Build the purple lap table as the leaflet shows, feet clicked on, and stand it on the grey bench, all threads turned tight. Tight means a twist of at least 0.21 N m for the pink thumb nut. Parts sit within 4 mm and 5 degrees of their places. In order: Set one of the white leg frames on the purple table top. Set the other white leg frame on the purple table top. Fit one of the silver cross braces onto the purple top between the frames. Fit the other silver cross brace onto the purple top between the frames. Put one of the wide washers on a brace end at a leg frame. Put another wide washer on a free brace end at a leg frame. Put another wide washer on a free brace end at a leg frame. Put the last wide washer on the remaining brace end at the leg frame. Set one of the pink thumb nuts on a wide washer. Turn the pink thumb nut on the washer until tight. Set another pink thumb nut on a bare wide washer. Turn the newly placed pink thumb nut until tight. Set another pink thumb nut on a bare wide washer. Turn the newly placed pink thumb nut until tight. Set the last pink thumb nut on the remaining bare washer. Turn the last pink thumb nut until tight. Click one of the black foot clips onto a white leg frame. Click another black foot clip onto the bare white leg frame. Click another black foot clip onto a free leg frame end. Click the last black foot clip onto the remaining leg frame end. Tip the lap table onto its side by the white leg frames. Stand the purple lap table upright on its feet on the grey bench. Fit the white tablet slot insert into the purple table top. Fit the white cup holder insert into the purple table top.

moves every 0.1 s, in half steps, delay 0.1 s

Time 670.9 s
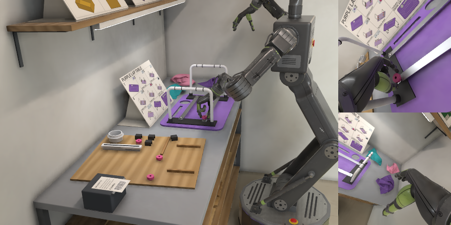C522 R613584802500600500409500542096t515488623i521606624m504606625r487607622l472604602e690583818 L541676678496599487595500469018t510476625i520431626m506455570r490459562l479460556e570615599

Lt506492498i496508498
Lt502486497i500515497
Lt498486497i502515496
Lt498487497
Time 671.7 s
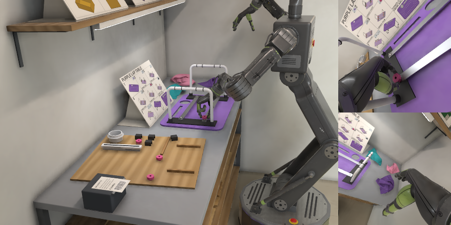C522 R613584802500600500409500542096t515488623i521606624m504606625r487607622l472604602e690583818 L540676678496599487595500469012t510472624i520436625m506455570r490459562l479460556e569615599

Lt498483497i503516496
Lt499483498i501516496
Lt501483498i499516496
Lt495496500i503503500
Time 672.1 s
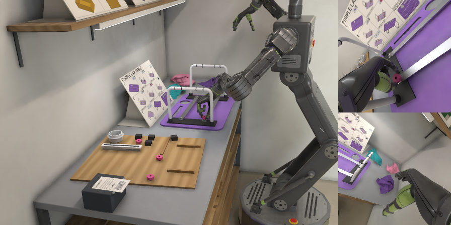C522 R613584802500600500409500542096t515488623i521606624m504606625r487607622l472604602e690583818 L540676678496599487595500469007t502469625i528440626m506455570r490459562l479460556e570615599

Lt495498500i503500500
Lt495500500i504498500
Lt498502500i502497500
Lt504506500i496494500
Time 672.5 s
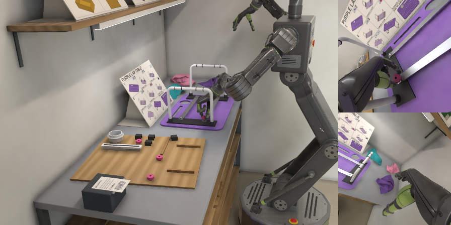C522 R613584802500600500409500542096t515488623i521606624m504606625r487607622l472604602e690583818 L540676678496599487595500469007t497469625i532439626m506455570r490459562l479460556e570615599

Lt512509500i489492500
Lt516508500i485493500
Lt513504499i488497500
Lt507496499i494505499
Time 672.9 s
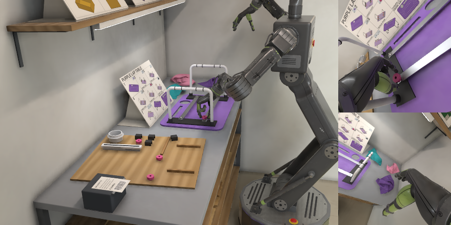C522 R613584802500600500409500542096t515488623i521606624m504606625r487607622l472604602e690583818 L541676678496599487595500469019t512477625i518430626m506455570r490459562l479460556e570615599

Lt503488497i499513497
Lt502485497i501516497
Lt498486497i502514497
Li503514496
Lt497486497
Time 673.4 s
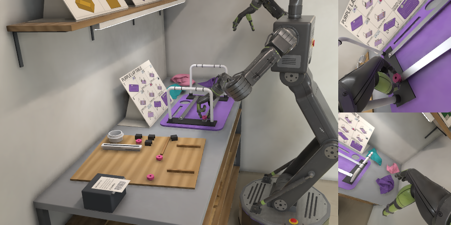C522 R613584802500600500409500542096t515488623i521606624m504606625r487607622l472604602e690583818 L540676678496599487595500469013t513473624i516435626m506455570r490459562l479460556e569615599

Lt497485497i504514496
Lt497484497i504515496
Lt497483497i504515496
Lt498482497i502516496
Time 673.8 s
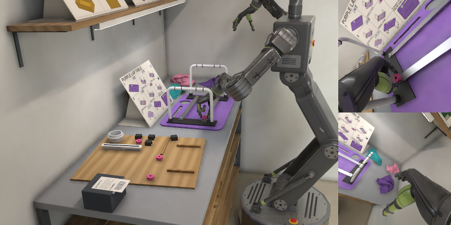C522 R613584802500600500409500542096t515488623i521606624m504606625r487607622l472604602e690583818 L540676678496599487595500469011t508472625i522436626m506455570r490459562l479460556e569615599

Li501516496
Lt502483498i499516496
Lt496497500i504502500
Lt494500500i504499500
